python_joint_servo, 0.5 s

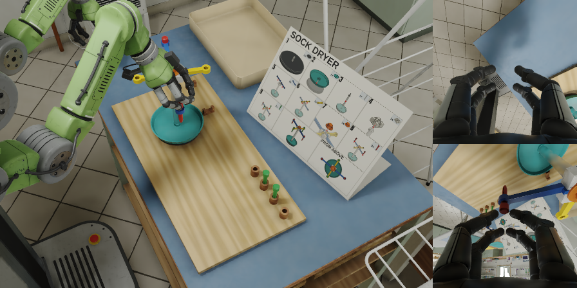R joints -28 -27 74 81 100 140 82, 483 -104 289, 42 -25 -87, 52 86 1, 18, tips 18 -18 147, 18 16 146, -18 9 143, -18 -9 144. L joints 30 -25 60 78 119 149 -126, 384 374 155, 0 0 -100, 82 -58 0, 31, tips 19 24 147, 18 -24 147, -18 -24 147, -18 24 147. Torso joints 844. Base. Camera 190 -810 1108, 29 53 -80, 88 -47 0
right.servo_j([-0.483, -0.475, 1.285, 1.417, 1.740, 2.452, 1.429])
right.gripper.move(0.018)
right.move_thumb(0.018, -0.018, 0.147)
right.move_index(0.018, 0.016, 0.146)
right.move_middle(-0.018, 0.009, 0.143)
right.move_ring(-0.018, -0.009, 0.144)
left.servo_j([0.527, -0.433, 1.046, 1.358, 2.077, 2.600, -2.207])
left.gripper.move(0.031)
left.move_thumb(0.019, 0.024, 0.147)
left.move_index(0.018, -0.024, 0.147)
left.move_middle(-0.018, -0.024, 0.147)
left.move_ring(-0.018, 0.024, 0.147)
torso.move(0.844)
base.move(0.000, 0.000, 0.000)

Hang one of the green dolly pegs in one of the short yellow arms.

right.servo_j([-0.287, -0.352, 1.131, 1.407, 1.898, 2.313, 1.442])
right.gripper.move(0.027)
right.move_thumb(0.018, -0.021, 0.147)
right.move_index(0.018, 0.021, 0.146)
right.move_middle(-0.018, 0.021, 0.146)
right.move_ring(-0.018, -0.021, 0.146)
left.servo_j([0.526, -0.432, 1.046, 1.357, 2.077, 2.600, -2.206])
left.move_thumb(0.019, 0.023, 0.147)
left.move_index(0.018, -0.023, 0.146)
left.move_middle(-0.018, -0.025, 0.148)
